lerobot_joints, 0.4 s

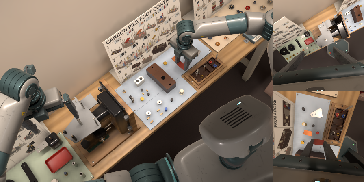R joints 85 30 -92 103 -95 86 -39, 587 -108 60, 0 0 -100, -92 -38 0, 44. L joints 159 75 -118 118 -56 116 -133, 362 451 400, 0 0 -100, 0 -100 0, 128. Torso joints 628. Base. Camera -54 238 1260, 44 -7 -90, -33 -94 -9
{"right_j1.pos": 85.3, "right_j2.pos": 29.7, "right_j3.pos": -92.0, "right_j4.pos": 103.2, "right_j5.pos": -95.4, "right_j6.pos": 86.5, "right_j7.pos": -38.6, "right_grip.pos": 34, "left_j1.pos": 158.6, "left_j2.pos": 75.1, "left_j3.pos": -118.3, "left_j4.pos": 118.2, "left_j5.pos": -56.1, "left_j6.pos": 115.5, "left_j7.pos": -133.2, "left_grip.pos": 100, "t1.pos": 628.4, "forward.pos": 0.0, "left.pos": 0.0, "turn_left.pos": 0.0}

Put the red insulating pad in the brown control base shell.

{"right_j1.pos": 87.8, "right_j2.pos": 41.7, "right_j3.pos": -90.1, "right_j4.pos": 111.2, "right_j5.pos": -92.0, "right_j6.pos": 89.3, "right_j7.pos": -41.5, "right_grip.pos": 26, "left_j1.pos": 158.6, "left_j2.pos": 75.1, "left_j3.pos": -118.3, "left_j4.pos": 118.2, "left_j5.pos": -56.1, "left_j6.pos": 115.6, "left_j7.pos": -133.3, "left_grip.pos": 100, "t1.pos": 628.4, "forward.pos": 0.0, "left.pos": 0.0, "turn_left.pos": 0.0}
